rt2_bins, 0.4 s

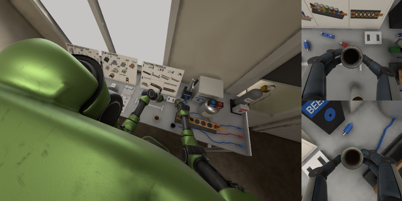R 590 23 60, 42 -17 -89, -38 -92 0, 42, tips 0 -30 146, 12 30 147, -12 29 147. L 499 220 140, 44 10 -89, 21 -98 0, 40, tips 0 29 145, 12 -29 146, -12 -28 146. Base. Camera 85 37 990, 37 25 -89, 57 -82 0

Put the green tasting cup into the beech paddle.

0 128 128 135 128 128 128 203 128 133 126 128 125 127 128 124 127 129 121 128 128 128 125 204 128 128 128 128 128 128 128 128 128 128 128 128
